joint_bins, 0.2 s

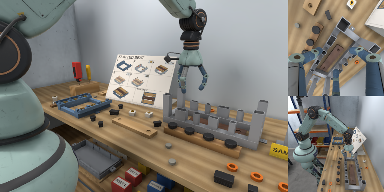R joints 18 36 85 3 53 -23, 544 -172 168, 2 1 -100, 100 6 3, 80, tips 0 -48 146, 41 24 147, -41 24 147. Torso joints 307. Base. Camera -114 -464 354, 74 60 -30, 62 -78 -2

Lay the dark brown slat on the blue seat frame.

139 148 97 130 138 123 144 128 128 128 128 128 128 128 128 128 128 128 128 128
